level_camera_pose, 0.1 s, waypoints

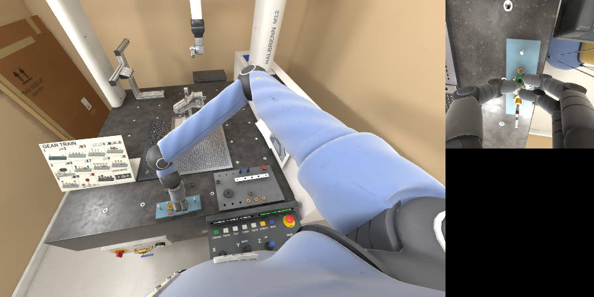R -209 790 335, -2 100 7, 22 7 -97, 6, tips 0 -17 159, 15 15 161, -15 9 159. Base. Camera 872, 0 75 66, 100 0 0
R448697334498600507522507403006t500500500i500500500m500500500 B500500500

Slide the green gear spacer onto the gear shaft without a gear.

R448698334498600506522506403000t500504497i500496498
